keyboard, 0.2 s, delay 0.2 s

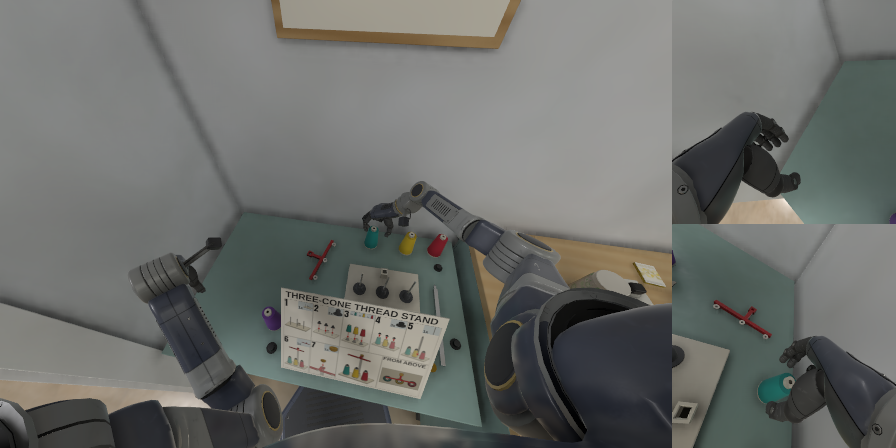R 155 682 510, -2 100 -8, -89 2 45, 62, tips 15 8 124, 23 85 126, 6 85 125, -10 40 66, -21 39 60. L -379 567 254, 0 100 0, 76 0 -65, 50, tips 15 -15 124, 21 -79 126, 4 -79 125, -12 -80 122, -27 -82 109. Base. Camera 823, 0 78 62, 100 0 0

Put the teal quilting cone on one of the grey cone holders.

R> f4 w5 i1 e3 l1
